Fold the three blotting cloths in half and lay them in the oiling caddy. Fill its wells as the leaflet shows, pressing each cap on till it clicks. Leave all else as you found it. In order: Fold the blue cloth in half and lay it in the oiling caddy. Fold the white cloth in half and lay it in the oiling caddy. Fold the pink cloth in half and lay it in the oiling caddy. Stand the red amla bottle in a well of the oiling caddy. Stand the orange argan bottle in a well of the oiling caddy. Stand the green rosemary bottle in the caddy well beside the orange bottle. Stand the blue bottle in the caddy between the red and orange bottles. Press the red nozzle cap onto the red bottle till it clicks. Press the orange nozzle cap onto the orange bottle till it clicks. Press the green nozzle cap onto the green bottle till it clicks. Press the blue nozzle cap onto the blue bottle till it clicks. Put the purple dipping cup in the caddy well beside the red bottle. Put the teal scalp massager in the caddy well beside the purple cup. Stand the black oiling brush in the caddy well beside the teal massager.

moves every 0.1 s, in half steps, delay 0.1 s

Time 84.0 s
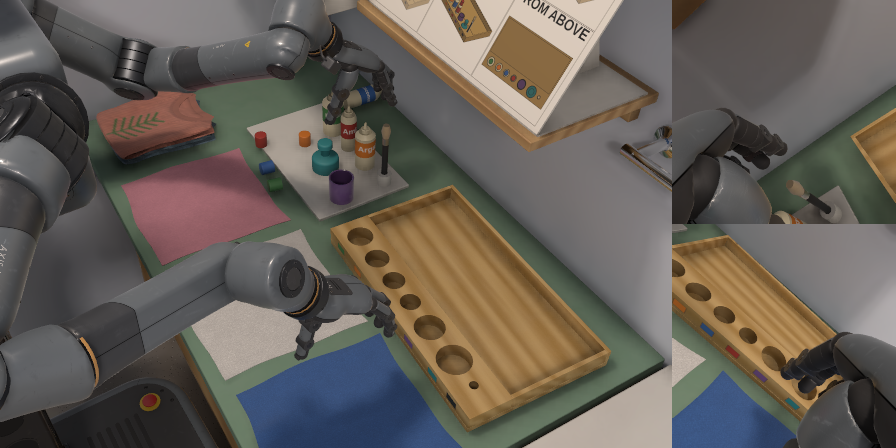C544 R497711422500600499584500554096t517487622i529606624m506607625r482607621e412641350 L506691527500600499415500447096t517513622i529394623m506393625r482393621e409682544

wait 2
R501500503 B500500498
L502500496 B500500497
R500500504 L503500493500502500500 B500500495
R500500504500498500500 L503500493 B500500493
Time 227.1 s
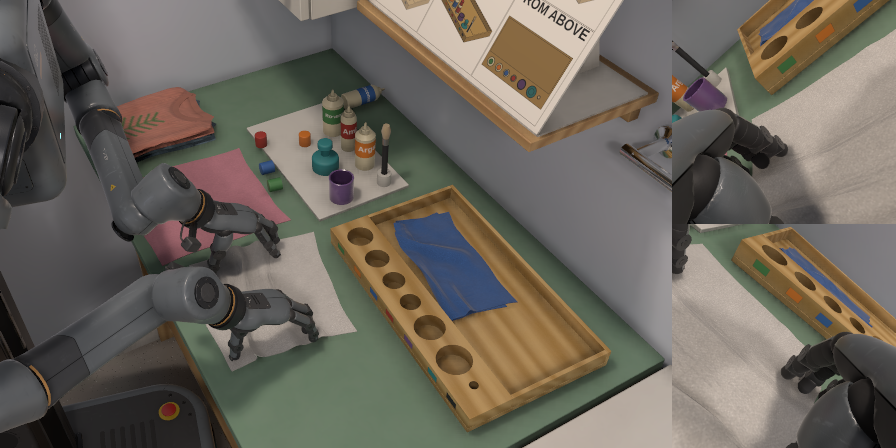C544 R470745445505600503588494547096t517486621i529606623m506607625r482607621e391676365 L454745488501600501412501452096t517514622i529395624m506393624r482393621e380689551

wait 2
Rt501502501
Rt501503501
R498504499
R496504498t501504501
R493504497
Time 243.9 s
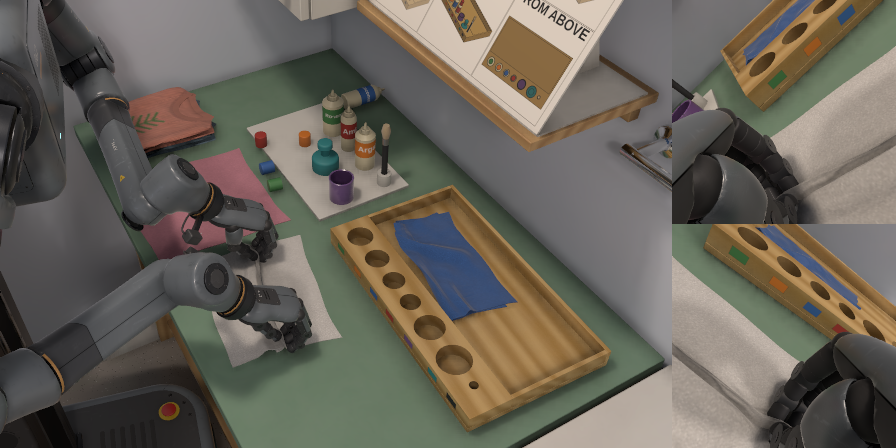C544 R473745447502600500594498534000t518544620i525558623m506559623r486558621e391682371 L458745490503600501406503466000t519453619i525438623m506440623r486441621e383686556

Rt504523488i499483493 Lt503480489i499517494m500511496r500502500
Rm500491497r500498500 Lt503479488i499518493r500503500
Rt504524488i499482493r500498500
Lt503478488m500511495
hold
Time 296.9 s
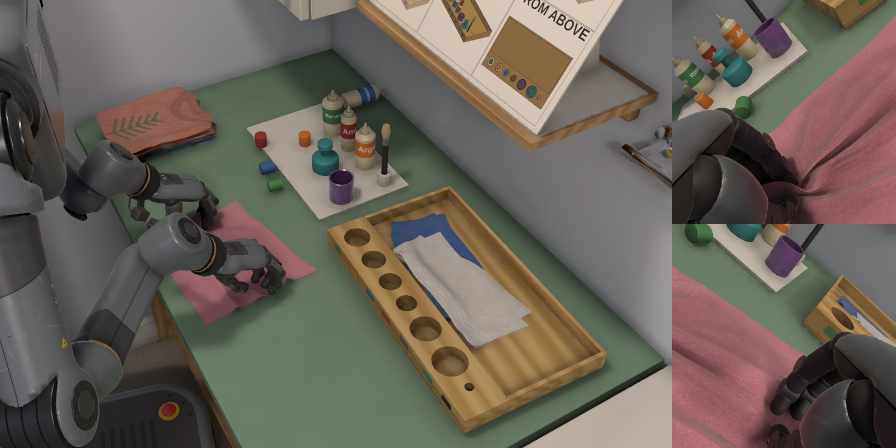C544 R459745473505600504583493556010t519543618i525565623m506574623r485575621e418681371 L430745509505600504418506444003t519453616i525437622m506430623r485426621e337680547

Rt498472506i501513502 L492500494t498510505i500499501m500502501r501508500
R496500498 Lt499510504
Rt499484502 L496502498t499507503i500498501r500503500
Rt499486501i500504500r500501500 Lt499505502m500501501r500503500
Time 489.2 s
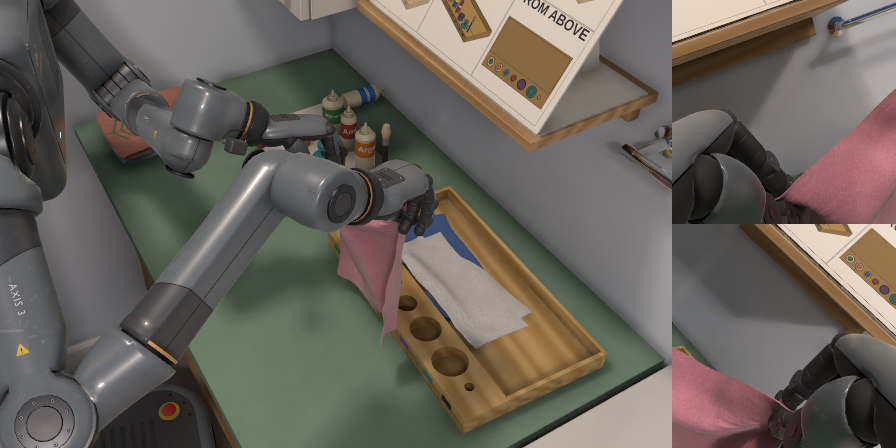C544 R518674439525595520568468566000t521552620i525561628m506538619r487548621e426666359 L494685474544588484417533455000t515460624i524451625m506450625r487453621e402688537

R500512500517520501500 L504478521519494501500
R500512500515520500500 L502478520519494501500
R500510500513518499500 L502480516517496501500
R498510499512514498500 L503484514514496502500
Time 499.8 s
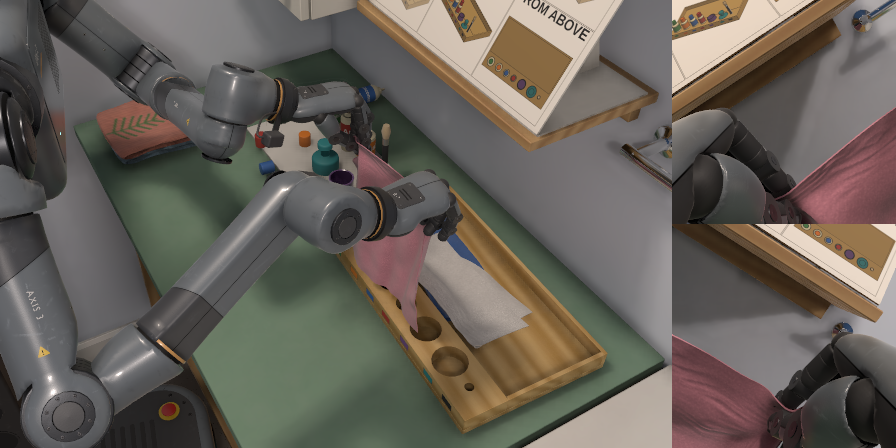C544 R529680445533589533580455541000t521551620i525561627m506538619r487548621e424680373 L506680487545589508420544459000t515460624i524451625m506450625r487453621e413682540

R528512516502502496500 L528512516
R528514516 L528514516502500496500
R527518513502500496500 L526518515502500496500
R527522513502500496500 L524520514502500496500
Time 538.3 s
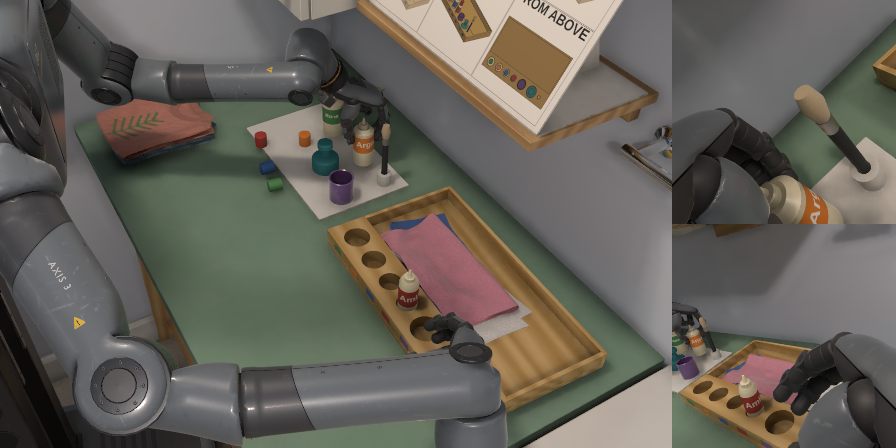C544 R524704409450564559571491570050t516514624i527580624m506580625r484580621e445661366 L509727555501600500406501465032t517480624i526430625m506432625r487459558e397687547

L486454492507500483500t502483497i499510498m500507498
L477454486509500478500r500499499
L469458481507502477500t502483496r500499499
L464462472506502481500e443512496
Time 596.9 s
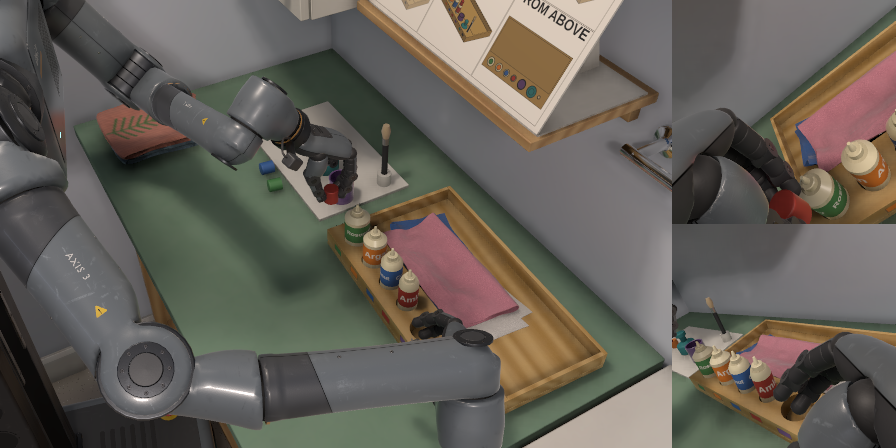C544 R521712418442562553568500573053t517512624i527581625m506581625r487540567e449661369 L495708490499600500411500454015t517472623i525439625m506440625r486457556e410684539

L547500439501514498500e557466482
L550500441499514497500e553470472
L552502441498516499500
L551504443498516499500
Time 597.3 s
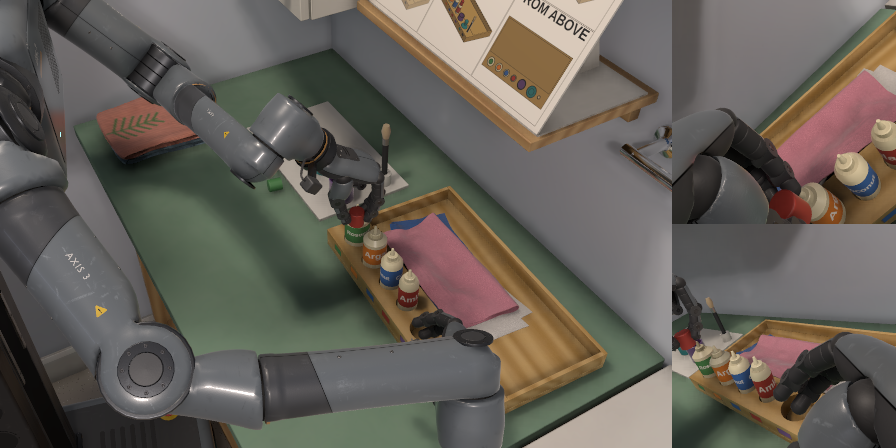C544 R521712418442562553568500573053t517512624i527581625m506581625r487540567e449661369 L505708476500600501406500465015t517472623i525439625m506440625r486457556e422677533

L551504445498514499500
L549504449498514499500
L545504458499514497500
L537506468499512497500e527472477
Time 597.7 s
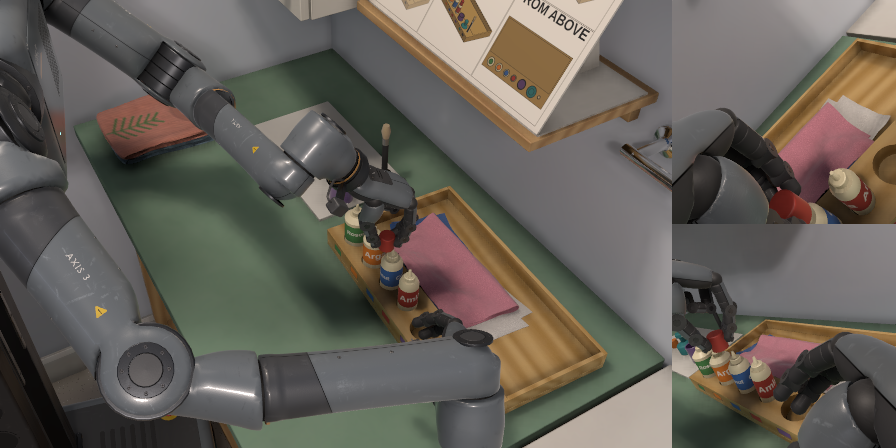C544 R521712418442562553568500573053t517512624i527581625m506581625r487540567e449661369 L516709463499600500403499476015t517472623i525439625m506440625r486457556e430671523

L527510477498508499500e524472488
L519514486e516480492
L511512494e509488495
hold
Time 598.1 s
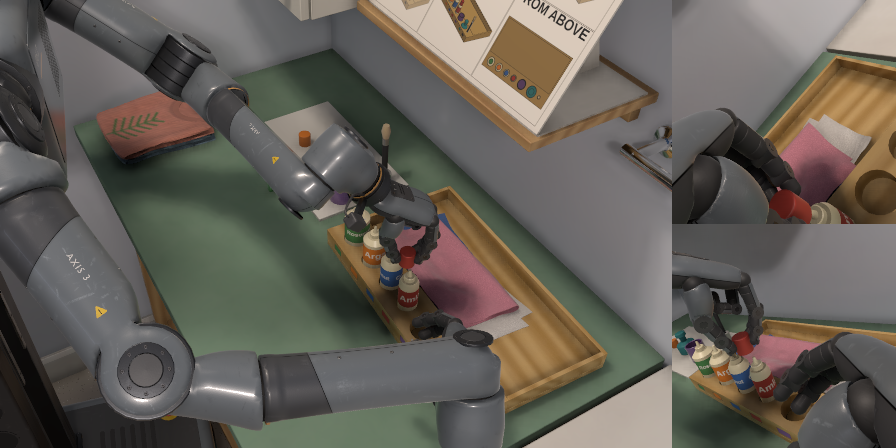C544 R521712418442562553568500573053t517512624i527581625m506581625r487540567e449661369 L523712457499600500402499482015t517472623i525439625m506440625r486457556e435665519

L500500500
hold
hold
hold
L502502501e506494507
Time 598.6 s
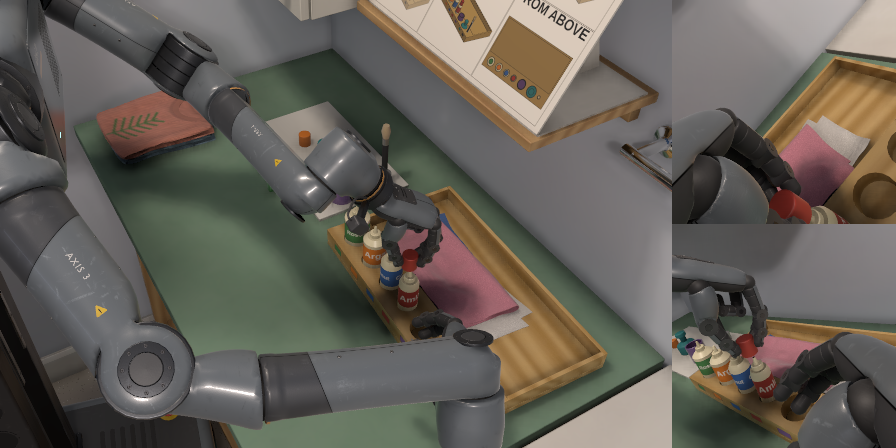C544 R521712418442562553568500573053t517512624i527581625m506581625r487540567e449661369 L523712457500600500402500482015t517472623i525439625m506440625r486457556e435665518

L502504501497500501500e509490510
L504504502495500502500e507490509
L501506503
L501508503497500501500
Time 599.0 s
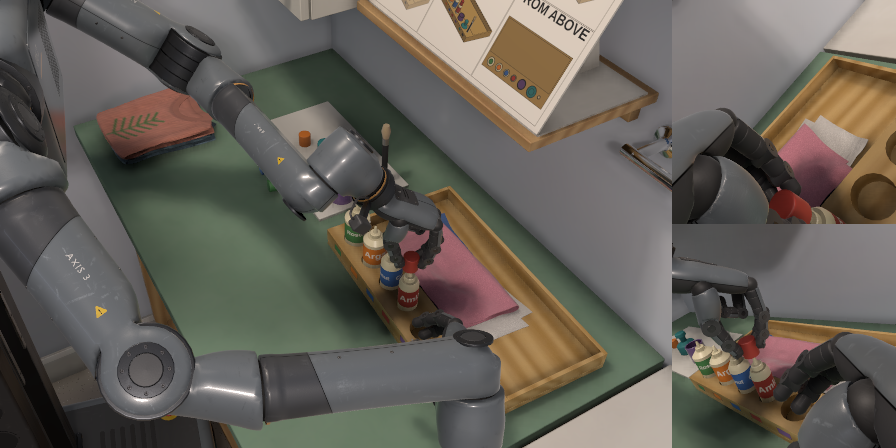C544 R521712418442562553568500573053t517512624i527581625m506581625r487540567e449661369 L524713457499600498402498482015t517472623i525439625m506440625r486457556e437663520

L500510500
L500510500
L500510500
L499510502
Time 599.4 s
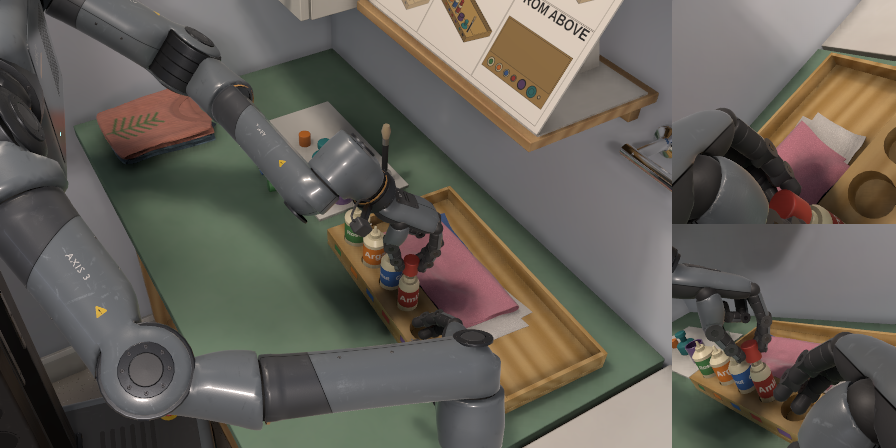C544 R521712418442562553568500573053t517512624i527581625m506581625r487540567e449661369 L524715457498600497402498482015t517472623i525439625m506440625r486457556e436664520

L499510502
L499510502
L498510499
L500510500
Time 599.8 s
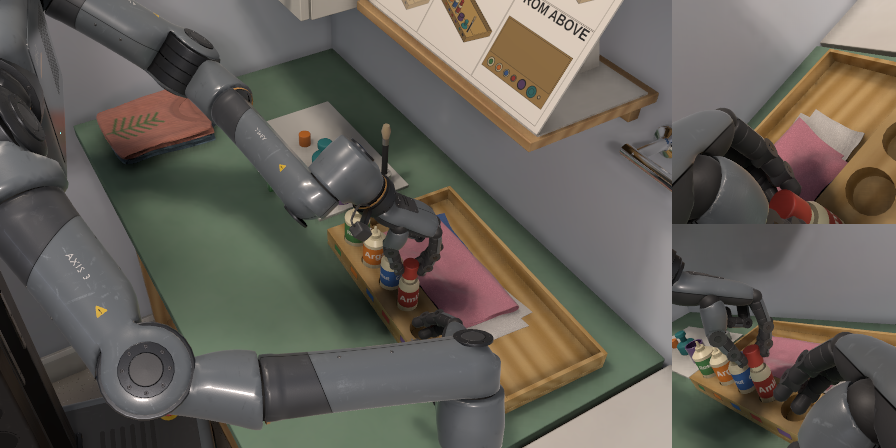C544 R521712418442562553568500573053t517512624i527581625m506581625r487540567e449661369 L524718457498600497402498482015t517472623i525439625m506440625r486457556e436664520

L500510500
L500508500
L500506500
hold
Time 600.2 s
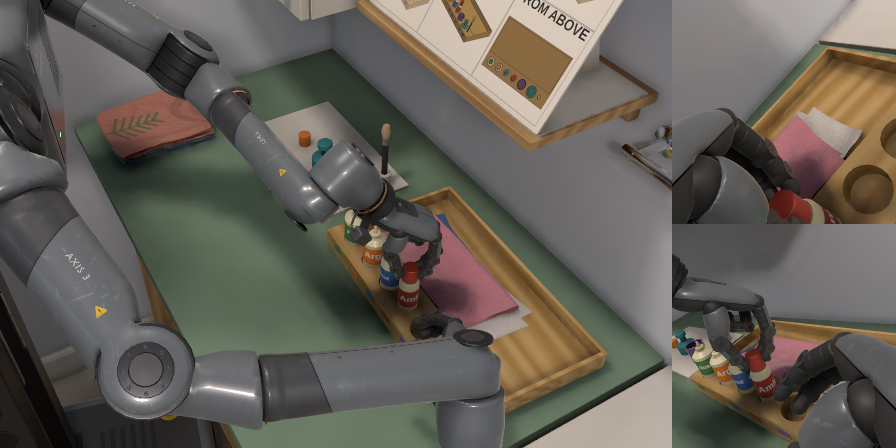C544 R521712418442562553568500573053t517512624i527581625m506581625r487540567e449661369 L524719457499600497402498482015t517472623i525439625m506440625r486457556e436665519

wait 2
L499506502
L499508502
hold
L499510502
L499512502
L499512502
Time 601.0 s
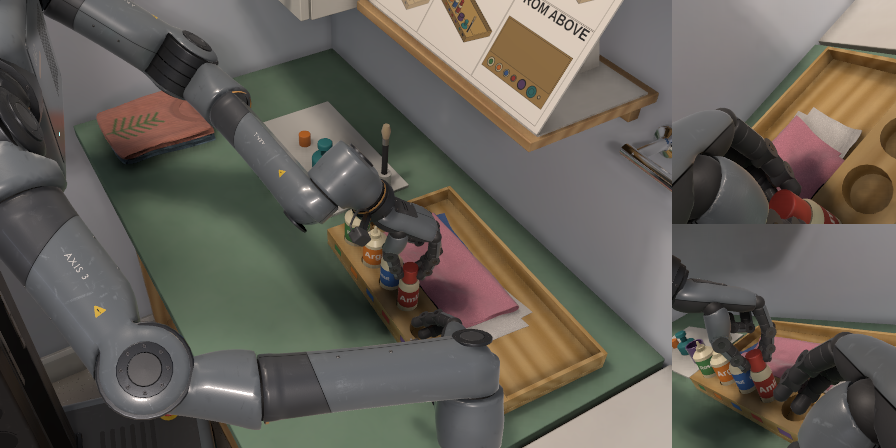C544 R521712418442562553568500573053t517512624i527581625m506581625r487540567e449661369 L524720457499600497402498482015t517472623i525440625m506440625r486457556e435665519

hold
hold
L499506502
L499502502
L499500502
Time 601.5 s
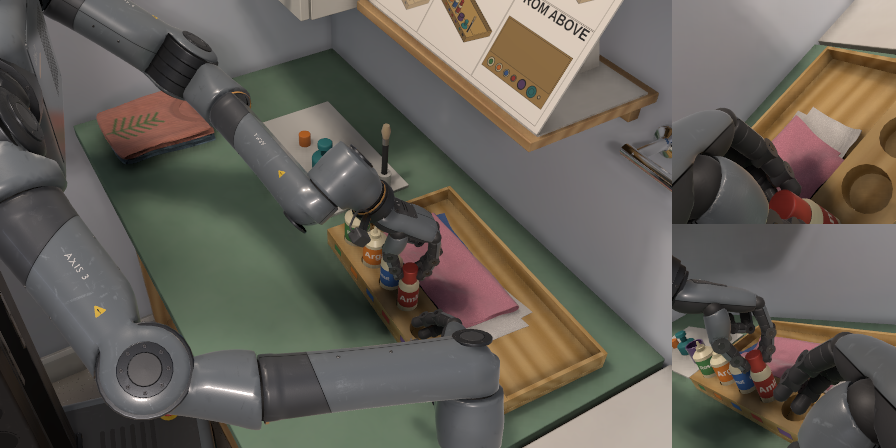C544 R521712418442562553568500573053t517512624i527581625m506581625r487540567e449661369 L524720457499600497402498482015t517472623i525440625m506440624r486457556e435665519

L499496502
L500494500
L500492500
hold
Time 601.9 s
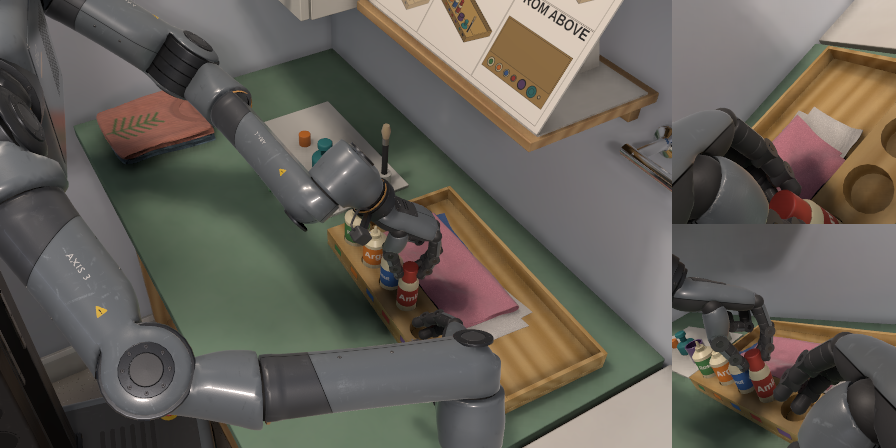C544 R521712418442562553568500573053t517512624i527581625m506581625r487540567e449661369 L524719457498600497402498482015t517472623i525440625m506440625r486457556e435665519

hold
hold
L500502500
L500506500
L498506499
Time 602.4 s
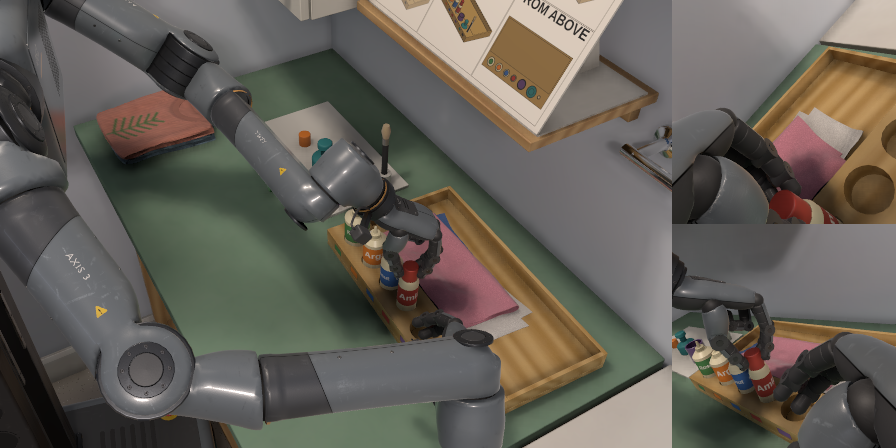C544 R521712418442562553568500573053t517512624i527581625m506581625r487540567e449661369 L524719457498600497402498482015t517472623i525440625m506440625r486457556e436665519

L498504499
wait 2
Lt502487497i499507498m500506498
L500500500t500499500i500501500m500501500
Lt500501500i500499500m500499500
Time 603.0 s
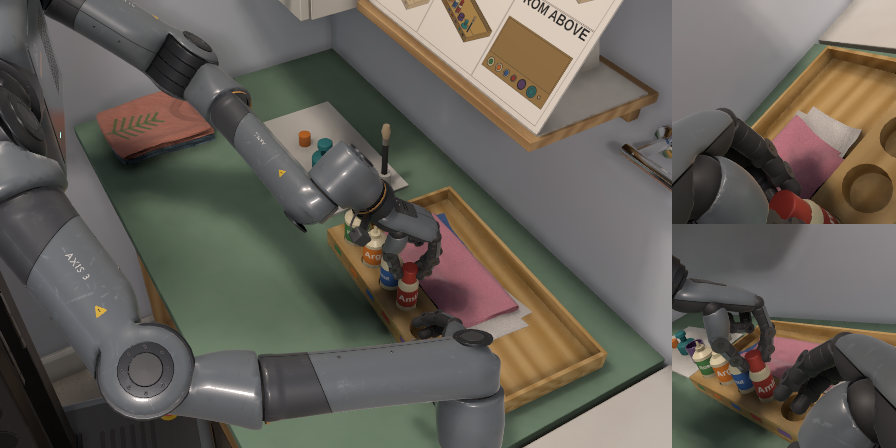C544 R521712418442562553568500573053t517512624i527581625m506581625r487540567e449661369 L524720457499600497402498482016t517473623i525439625m506440625r486457556e435665519

Lt500501500i500498500m500498500
L500498500t500501500i500498500m500497500
L500496500t500502500i500497500m500497500
L501492503t500508499i501490499m500489499r500501504
L499486502t500511500i501486500m500486500r500501505
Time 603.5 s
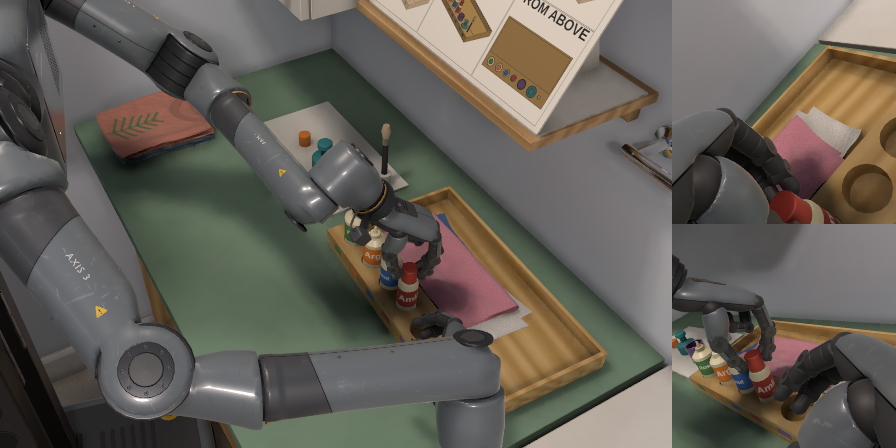C544 R521712418442562553568500573053t517512624i527581625m506581625r487540567e449661369 L524719457498600497402498482022t517475624i525437625m506437625r486457556e435665519

L496468505500498500500i501488500m500488500r500501505
L493454512500494500500t500504500r500501506
L485464522500490500500t500499500r500501505e499500528
L474484532500486500500r500501504e491508533
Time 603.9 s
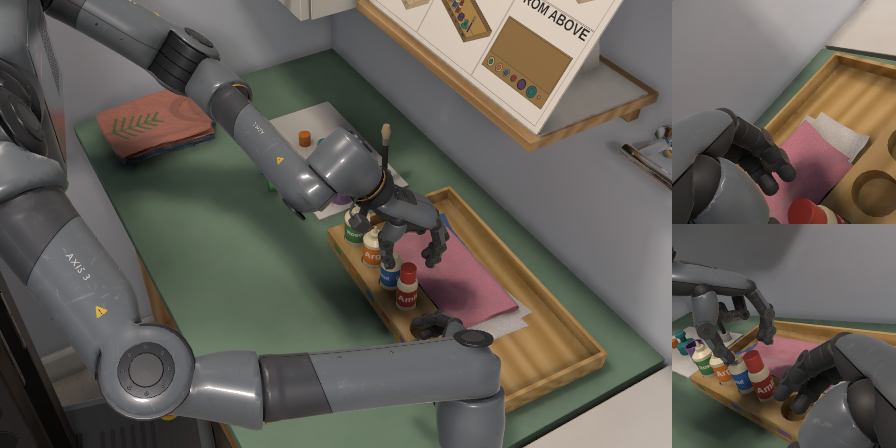C544 R521712418442562553568500573053t517512624i527581625m506581625r487540567e449661369 L523713458499600497402498480045t516485624i526423625m506424625r487459562e436664521

L465492544502482501500t500499500e482518538
L456494553502482501500r500500501
L451496562502482501500r500500501
L448496567502482501500
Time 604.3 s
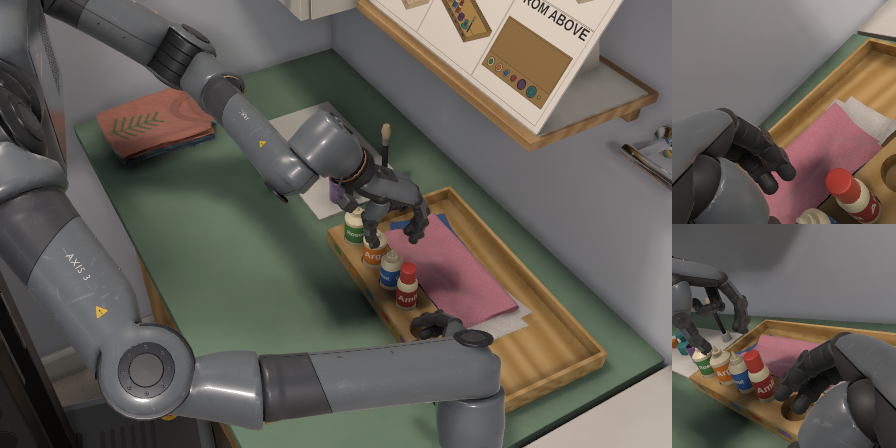C544 R521712418442562553568500573053t517512624i527581625m506581625r487540567e449661369 L517710466499600497405498469044t517484623i526423625m506423625r487460566e432668530

L445498570502482501500
L444500572501482503500e456520555
L446500573501482503500e454514554
L447500571502482501500e452514547
